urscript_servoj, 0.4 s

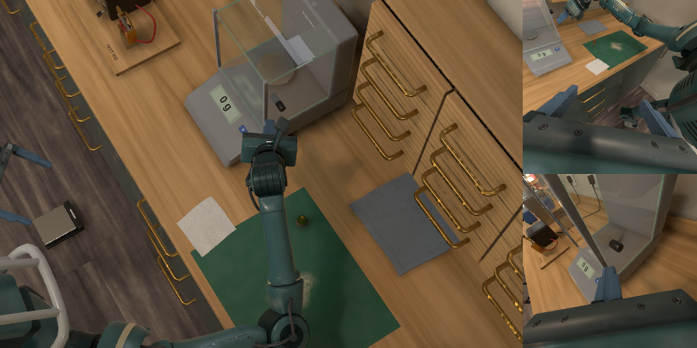R joints 59 57 -32 94 -118 66 16, 626 -359 1074, 82 17 -55, 17 -98 -6, 0. L joints 67 33 -26 124 -76 89 -8, 342 48 1147, 5 -81 -59, -99 2 -12, 110. Torso joints 338. Camera -175 -531 2667, 39 9 -91, 23 -97 0
servoj([1.0299, 0.9941, -0.5510, 1.6451, -2.0532, 1.1456, 0.2720]) # right
rq_move(255) # right
servoj([1.1779, 0.5821, -0.4468, 2.1630, -1.3259, 1.5492, -0.1482]) # left
rq_move(0) # left
set_torso([0.338])

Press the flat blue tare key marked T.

servoj([1.1450, 0.8614, -0.6855, 1.6943, -2.2524, 1.4690, 0.6059]) # right
rq_move(247) # right
